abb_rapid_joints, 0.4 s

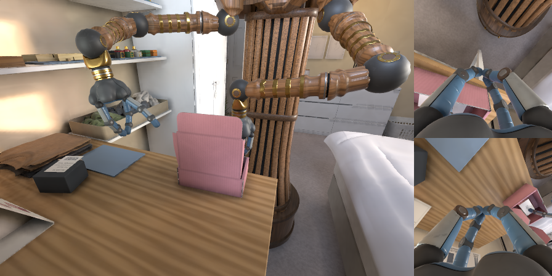R joints 59 89 -102 85 101 -73 -71, 728 -413 974, -1 19 -98, -8 98 19, 134, tips 0 -13 180, 12 0 180, 0 141 160, -7 2 178. L joints 20 66 -108 110 65 -83 80, 453 -60 810, -7 2 -100, -96 27 8, 131, tips 0 10 179, 13 -1 181, 0 -141 160, -13 0 181. Torso joints 382. Base. Camera 1193 98 1235, -84 -35 -42, -38 92 -1
T_ROB_R: MoveAbsJ [58.8,89.1,-102.4,84.6,100.7,-73.5,-71.2], vmax, fine, tool0;
T_ROB_R: g_MoveTo 134.0;
T_ROB_R: Set_thumb [0.0,-13.1,180.2];
T_ROB_R: Set_index [11.7,0.3,179.6];
T_ROB_R: Set_middle [-0.3,140.5,160.3];
T_ROB_R: Set_ring [-7.4,1.6,177.8];
T_ROB_L: MoveAbsJ [20.3,66.3,-108.4,110.1,65.4,-83.0,79.6], vmax, fine, tool0;
T_ROB_L: g_MoveTo 131.5;
T_ROB_L: Set_thumb [0.0,10.2,178.6];
T_ROB_L: Set_index [12.9,-0.5,180.7];
T_ROB_L: Set_middle [-0.2,-140.9,159.9];
T_ROB_L: Set_ring [-12.9,-0.3,180.6];
Set_torso [381.6];
Set_base [0.0,0.0,0.0];

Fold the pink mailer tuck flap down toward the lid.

T_ROB_R: MoveAbsJ [54.7,92.1,-101.3,90.1,101.2,-73.6,-61.5], vmax, fine, tool0;
T_ROB_R: g_MoveTo 130.4;
T_ROB_R: Set_thumb [0.0,-9.8,178.6];
T_ROB_R: Set_index [10.2,0.1,179.1];
T_ROB_R: Set_middle [-0.4,140.4,160.5];
T_ROB_R: Set_ring [-9.5,-0.5,179.0];
T_ROB_L: MoveAbsJ [19.8,66.1,-107.5,107.7,69.6,-83.8,77.3], vmax, fine, tool0;
T_ROB_L: g_MoveTo 116.7;
T_ROB_L: Set_thumb [0.0,9.7,178.5];
T_ROB_L: Set_index [9.6,-0.3,179.4];
T_ROB_L: Set_middle [-0.2,-133.9,163.8];
T_ROB_L: Set_ring [-10.2,0.1,178.6];
Set_torso [375.7];
Set_base [0.0,0.1,0.0];
